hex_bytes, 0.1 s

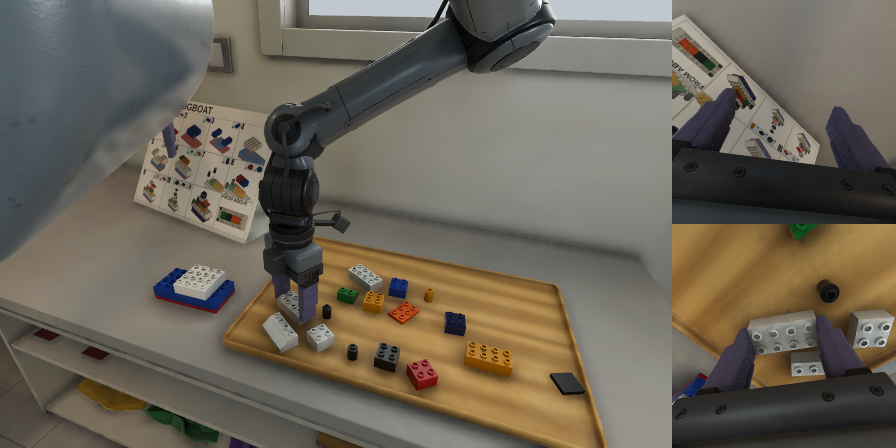R -61 420 496, 0 100 0, 66 0 -75, 62. L -392 242 752, 0 100 0, -99 0 -11, 94. Base. Camera 451, 1 47 88, 100 -2 0

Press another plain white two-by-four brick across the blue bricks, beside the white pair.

7F87F37877FE7FE80E798800800800800800800000800800800
